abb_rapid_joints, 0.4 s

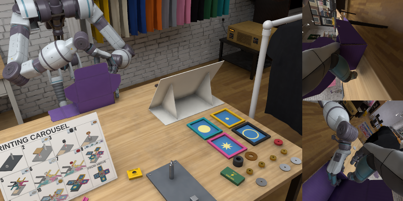R joints 71 24 -53 107 69 -79 -36, 635 92 183, 27 0 -96, -13 99 -3, 33, tips 22 31 153, 30 84 155, 6 83 155. L joints 30 32 -27 117 41 -53 -69, 667 102 27, 75 5 -66, -3 100 4, 39, tips 21 -33 153, 29 -95 154, 6 -89 155. Torso joints 520. Base. Camera 2092 -444 907, -74 43 -52, 52 85 -4
T_ROB_R: MoveAbsJ [71.3,23.6,-53.4,107.1,68.7,-78.9,-35.6], vmax, fine, tool0;
T_ROB_R: g_MoveTo 32.8;
T_ROB_R: Set_thumb [21.6,30.6,153.2];
T_ROB_R: Set_index [29.8,84.1,154.9];
T_ROB_R: Set_middle [5.9,83.4,154.5];
T_ROB_L: MoveAbsJ [29.8,32.1,-27.1,116.5,40.9,-53.2,-68.8], vmax, fine, tool0;
T_ROB_L: g_MoveTo 39.0;
T_ROB_L: Set_thumb [20.7,-32.6,152.7];
T_ROB_L: Set_index [29.5,-95.0,154.3];
T_ROB_L: Set_middle [5.8,-88.9,154.6];
Set_torso [520.4];
Set_base [0.0,0.0,0.0];

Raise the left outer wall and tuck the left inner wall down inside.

T_ROB_R: MoveAbsJ [62.9,35.1,-43.1,111.7,88.2,-75.8,-51.7], vmax, fine, tool0;
T_ROB_R: g_MoveTo 29.3;
T_ROB_R: Set_thumb [21.6,32.4,153.2];
T_ROB_R: Set_index [29.8,84.0,154.7];
T_ROB_R: Set_middle [5.9,83.9,154.6];
T_ROB_L: MoveAbsJ [31.1,32.5,-27.5,116.1,43.5,-54.6,-68.9], vmax, fine, tool0;
T_ROB_L: g_MoveTo 43.3;
T_ROB_L: Set_thumb [20.8,-30.7,152.8];
T_ROB_L: Set_index [31.0,-100.6,154.2];
T_ROB_L: Set_middle [5.8,-86.5,154.6];
Set_base [-0.1,0.1,0.0];
